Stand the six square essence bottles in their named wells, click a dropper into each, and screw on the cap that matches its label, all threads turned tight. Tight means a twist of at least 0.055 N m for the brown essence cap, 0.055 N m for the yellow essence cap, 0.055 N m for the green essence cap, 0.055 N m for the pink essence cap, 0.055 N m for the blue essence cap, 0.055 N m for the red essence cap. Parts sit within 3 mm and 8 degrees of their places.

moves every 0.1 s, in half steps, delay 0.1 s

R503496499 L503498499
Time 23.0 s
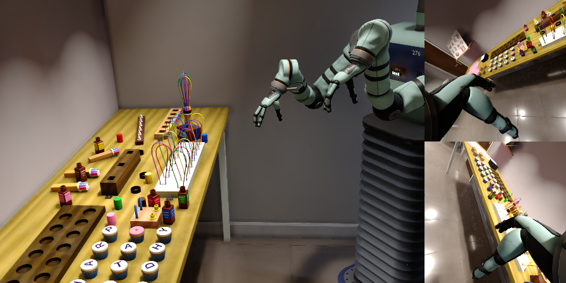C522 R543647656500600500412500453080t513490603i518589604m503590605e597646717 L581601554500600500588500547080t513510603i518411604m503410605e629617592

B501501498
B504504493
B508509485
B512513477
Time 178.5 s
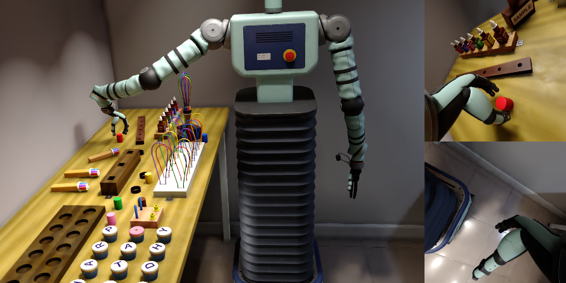C522 R639758712469570436534571561080t513490603i518589604m503590605e630648694 L382681740487598485437480425042t513486605i520431606m505431605e431611700

L502510501t500497500i500512500m500511500
Lt500497500i500507500m500506500
L502498501i500502499m500501499
Lt501492498i499501499m500501499
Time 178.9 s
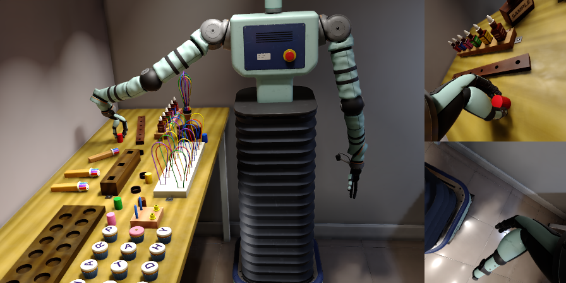C522 R639758712469570436534571561080t513490603i518589604m503590605e630648694 L382684740487598485437480425022t513479605i520444606m505444606e432612701

L502496501t501487496i499504498m500504498
L502490501t501487496i499506498m500505498
L502478501i499508498m500507498
L503464502
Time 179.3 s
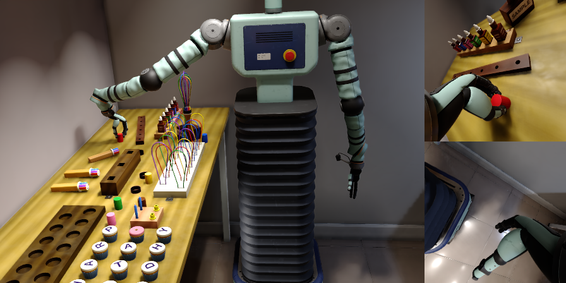C522 R639758712469570436534571561080t513490603i518589604m503590605e630648694 L382683740487598485437480425019t513475604i520443605m505443605e431611700

L504446505498490499500
L509430511498480499500i499507499
L520418528500470500500
L531412544500460500500
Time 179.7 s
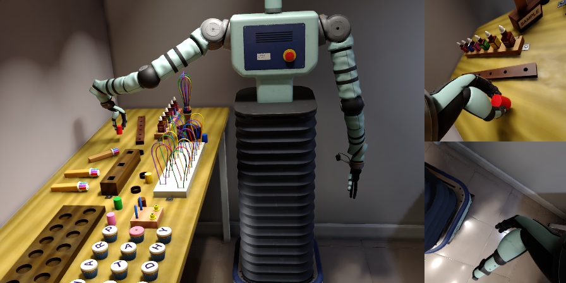C522 R639758712469570436534571561080t513490603i518589604m503590605e630648694 L383673741488598483442479421019t513476604i520444605m505444605e431607694

L541422561501458498500
L551436575501458498500
L556450582501458498500
L558460586501458498500
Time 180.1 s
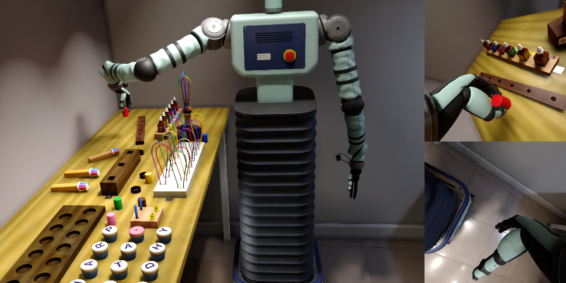C522 R639758712469570436534571561080t513490603i518589604m503590605e630648694 L393655756494598480473479406019t513476604i520444606m505444605e429596686

L559468589503458499500
L560476590502458501500
L562482591500456500500e479480551
L562486591501458498500
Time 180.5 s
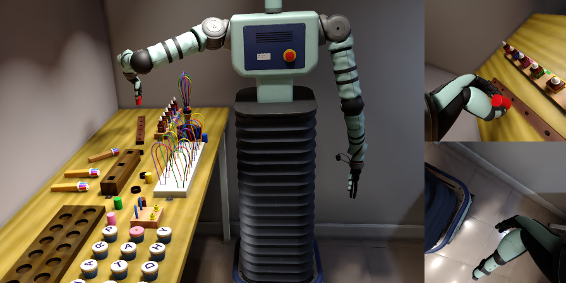C522 R639758712469570436534571561080t513490603i518589604m503590605e630647694 L406650775501598479505479402019t513476604i520444606m505444605e424590694

L562490591501458498500
L562492591500458500500
L562496591502458501500e489490593
L560500590503456499500e498508594
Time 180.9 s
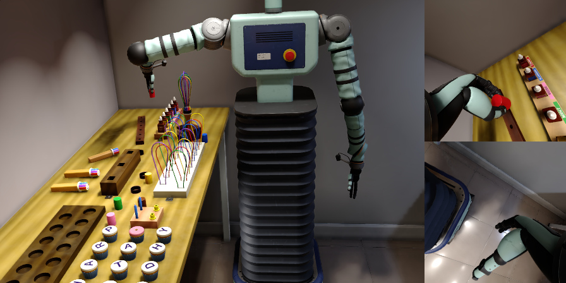C522 R639758713469570436534571561080t513490603i518589604m503590605e630647694 L420648795507598480535479409019t513476604i520444606m505444605e421585713

L561504589503456499500e507526598
L560510587501458498500e519546599
L555516580501458498500
L550522569502460501500
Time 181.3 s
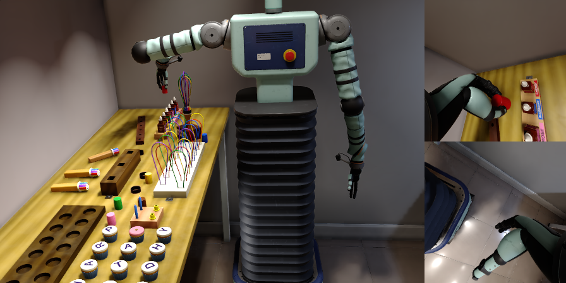C522 R639758713469570436534572561080t513490603i518589604m503590605e630648694 L433651815513598484563479425019t513476604i520444606m505444605e424594735

L534526546502470501500
L521524523503478499500
L509512508
L504502501
